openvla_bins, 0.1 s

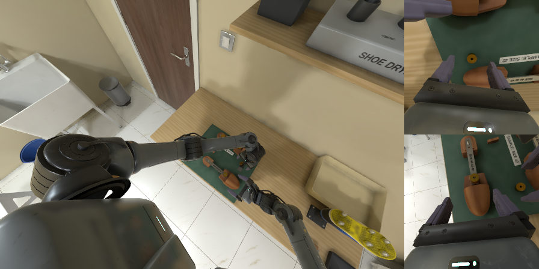R 188 282 764, -50 -9 86, 66 -68 31, 94. L 260 176 844, 0 42 91, -56 -75 34, 76. Base. Camera 904, 0 -41 -91

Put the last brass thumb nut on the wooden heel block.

128 128 128 128 128 128 255 128 128 129 128 128 128 206 128 128 128
